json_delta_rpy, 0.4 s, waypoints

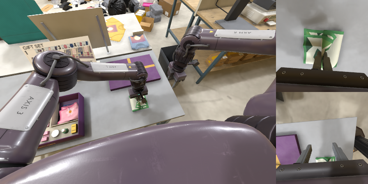R 432 -313 160, 0 0 -100, -100 -2 0, 59. L 425 -97 45, 0 -1 -100, -2 100 -1, 4. Base. Head -14 60. Camera 121 -20 688, 48 -12 -87, -24 -97 0

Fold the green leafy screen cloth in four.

{"right": {"position": {"x": 0.1, "y": -0.1, "z": -0.1}}, "left": {"position": {"x": -0.4, "y": -2.8, "z": -2.8}, "rotation": {"roll": -0.1, "pitch": -0.1, "yaw": 0.0}, "grip": 0.06}, "base": {"forward": 0.0, "left": 0.1, "turn_left": 0.0}}
